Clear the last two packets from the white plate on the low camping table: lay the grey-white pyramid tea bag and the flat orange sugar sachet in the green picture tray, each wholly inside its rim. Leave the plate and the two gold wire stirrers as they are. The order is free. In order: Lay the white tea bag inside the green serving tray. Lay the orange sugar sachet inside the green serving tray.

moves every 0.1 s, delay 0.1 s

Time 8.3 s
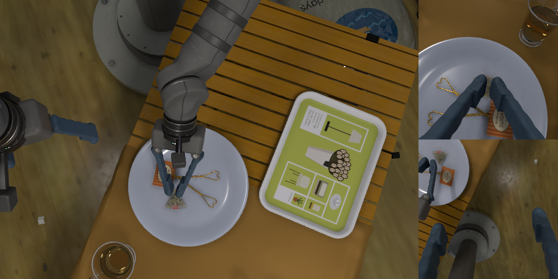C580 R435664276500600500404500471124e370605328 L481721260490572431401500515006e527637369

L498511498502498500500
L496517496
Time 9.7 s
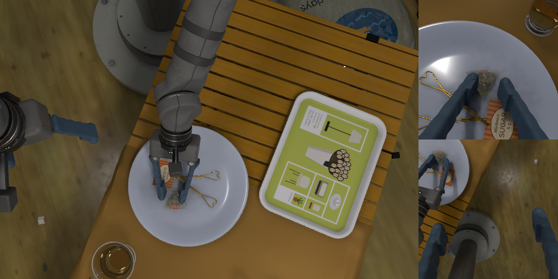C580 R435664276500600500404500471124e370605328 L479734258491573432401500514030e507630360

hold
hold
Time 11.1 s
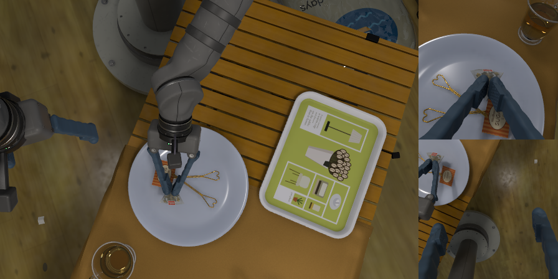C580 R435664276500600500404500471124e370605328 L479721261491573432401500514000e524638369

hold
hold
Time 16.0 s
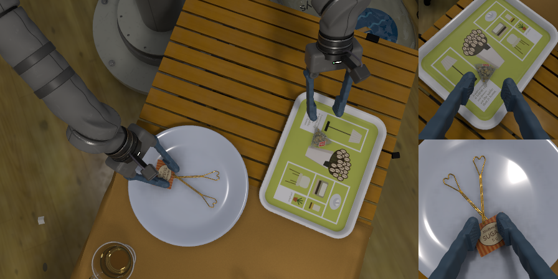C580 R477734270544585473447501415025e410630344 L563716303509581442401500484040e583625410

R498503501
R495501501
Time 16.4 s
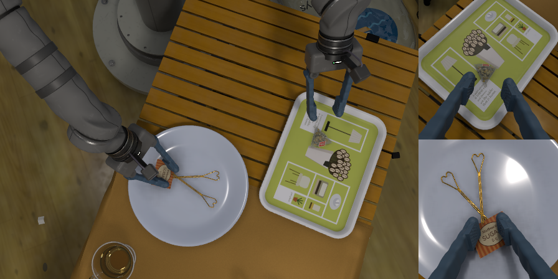C580 R476734270544586472446500416025e409630344 L563716303509581442401500484040e583625410

R488500503499500501500
R487499503498500501500
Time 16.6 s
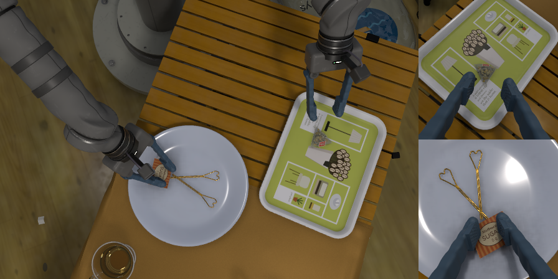C580 R474734270543586472446500416025e406631345 L563716303509581442401500484040e583625410

R486499503497500502500
R487498503497500502500
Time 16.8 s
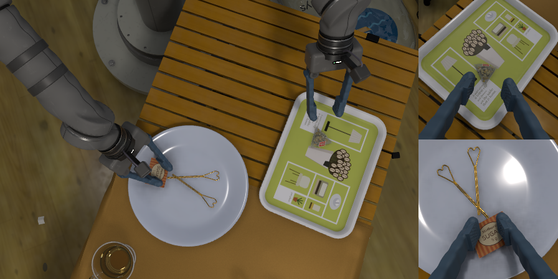C580 R472734271542586471446498416025e402632345 L563716303509581442401500484040e583625410

R491499502497500502500
hold
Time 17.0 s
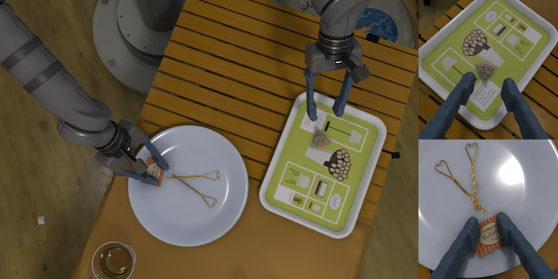C580 R470734271541586469446496416025e400632346 L563716303509581442401500484040e583625410

hold
hold
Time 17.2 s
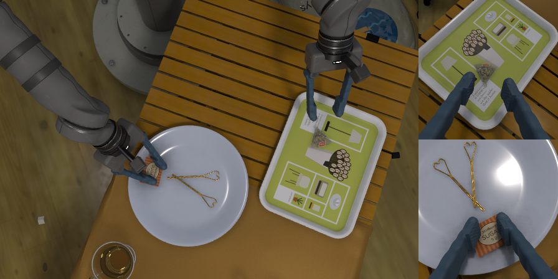C580 R469734271541586469446495416025e399633347 L563716303509581442401500484040e583625410

hold
hold
R501499507503504502500
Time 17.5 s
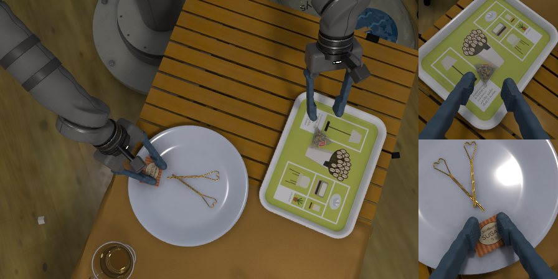C580 R469734271541586469446495416025e399633347 L563716303509581442401500484040e583625410

R502499513506509505500
R503498518508512507500
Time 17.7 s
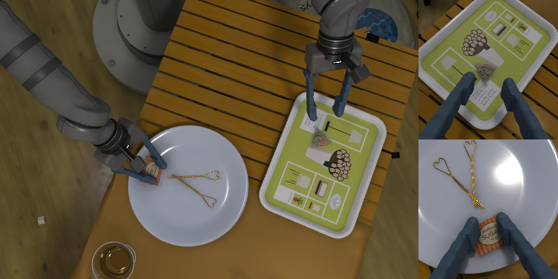C580 R470734273538587469444496418025e399633347 L563716303509581442401500484040e583625410

R504498520509514507500
R507498520510514506500
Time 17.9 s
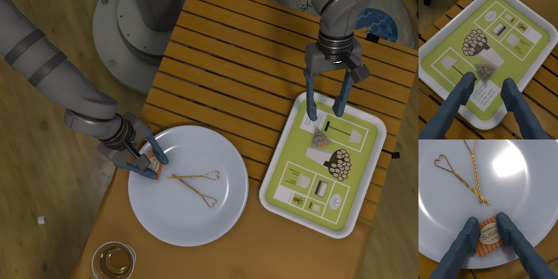C580 R470733276533590471438497422025e399634348 L563716303509581442401500484040e583625410

R509497521512514504500e512500501
R512497521513513503500
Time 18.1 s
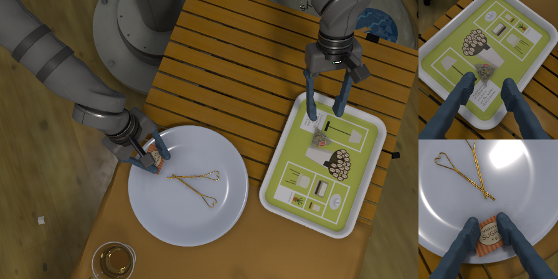C580 R472733279528592474432500427025e401634349 L563716303509581442401500484040e583625410

R514497521514513502500
R517497521515513501500
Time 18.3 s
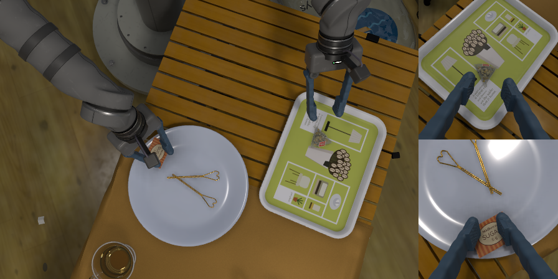C580 R474732283525594479427505432025e403634349 L563716303509581442401500484040e583625410

R518497519515513501500 L497501500500501499497
R520497517514512501500 L482502502497509491500
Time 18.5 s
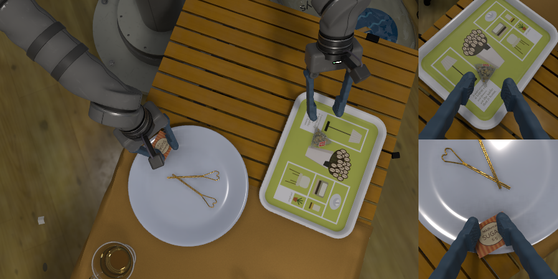C580 R476732286524596485422510439025e407634349 L563716303509581442401500484040e583625410

R521497516513512502500 L464503504495517483500
R519497514512512503500 L450504506493523476500
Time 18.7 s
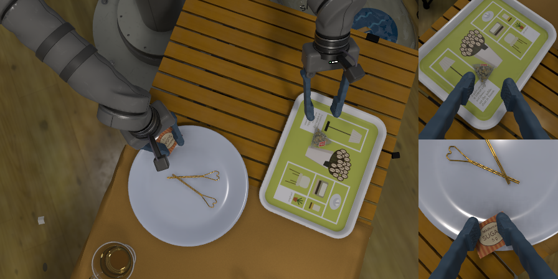C580 R480732289522597491418514445025e412633348 L558716303511579439401507492038e581627411

R517497513511512504500 L443504506491526473497
R515497512510512506500 L441504505490527472500e471523507
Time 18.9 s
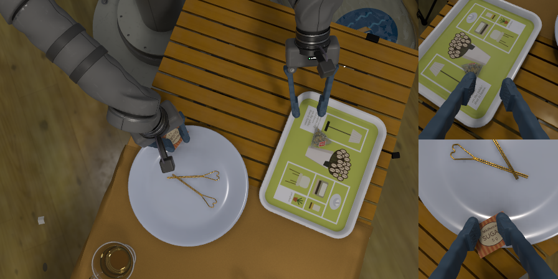C580 R483731291520598496414515451025e417631347 L550717304513574435403522505035e577631412

R513497510509511507500 L440504506490528471500e472521504
R508498508506508506500 L440504506490528471500e473519501
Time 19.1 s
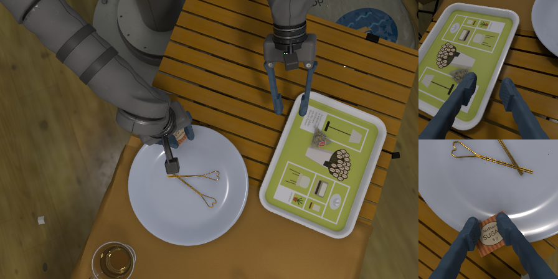C580 R485731292516599500410515458025e423629346 L540718305514569429409537518035e572634413

R504497504 L439504507490528472496e474517499
R501490502 L439504507491528472500e475515497
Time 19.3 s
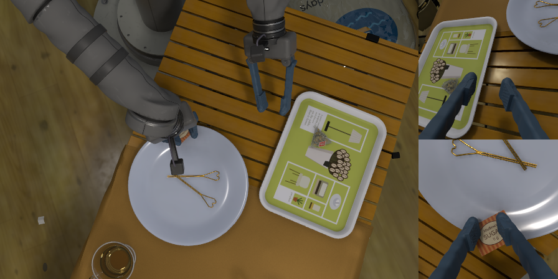C580 R486730293514599502409513462025e426627346 L531718306513563423420553530031e568637413

R498480500500501500509 L438504506491528472500e475514494
R488470499 L439504506491528472500e476513491
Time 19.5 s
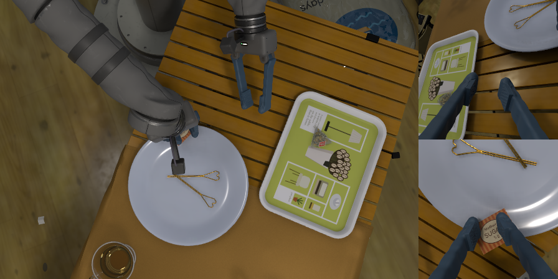C580 R486728293513599502408513462025e424628346 L521719307510557418435566538031e564639412

R476463500500500500522 L439504506490528472497e477511488
R462460499 L439504507490528472500e478510486
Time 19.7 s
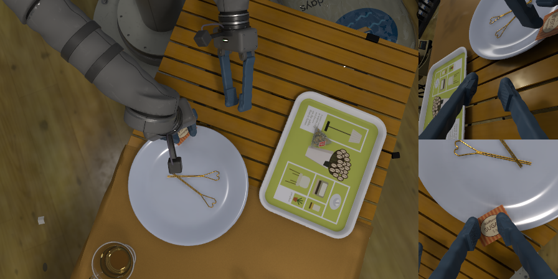C580 R483722293514599501408513462025e417631347 L511720308505552414452577543028e560641411

R452459499501500500535 L438504507491528472500e478509484
R447459499501500500500 L438504508491528472500e478508482
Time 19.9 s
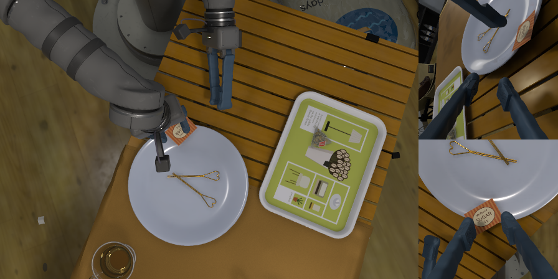C580 R476716293514599501408513462060e407633347 L501721309500547411472585545028e556643408

R447462499 L441504507491526473500e479506481
R461472499 L458503506494519481500e485504486
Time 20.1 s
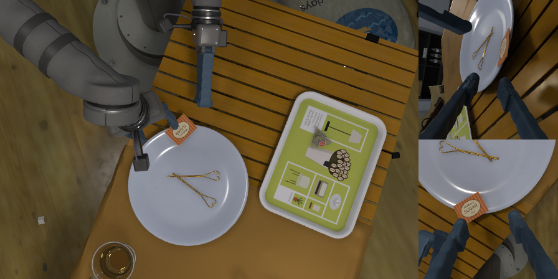C580 R468709293514599501408513462060e397634348 L491721310493543410493590543028e553644405

L476502503496511489497
L492501501
